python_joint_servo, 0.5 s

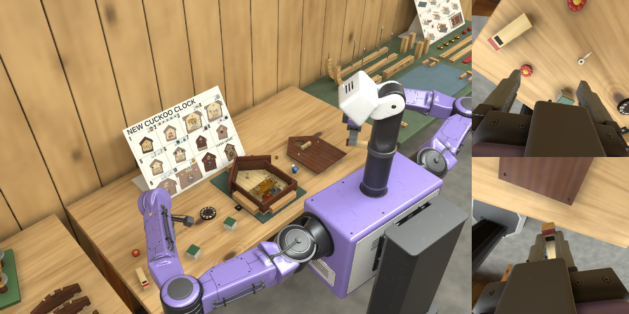R joints 121 80 66 121 60 115 144, 417 -339 982, 0 -1 -100, 60 -80 0, 19. L joints 110 89 68 110 -56 -107 98, 429 445 918, 0 0 -100, 69 -73 0, 94. Torso joints 720. Base. Camera -460 726 2031, 65 -41 -64, -57 -82 -5
right.servo_j([2.117, 1.402, 1.160, 2.103, 1.040, 2.012, 2.518])
right.gripper.move(0.019)
left.servo_j([1.922, 1.553, 1.192, 1.917, -0.983, -1.867, 1.715])
left.gripper.move(0.094)
torso.move(0.720)
base.move(0.000, 0.000, 0.000)

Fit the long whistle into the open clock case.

right.gripper.move(0.000)
left.servo_j([1.933, 1.653, 1.169, 1.761, -1.018, -1.859, 2.153])
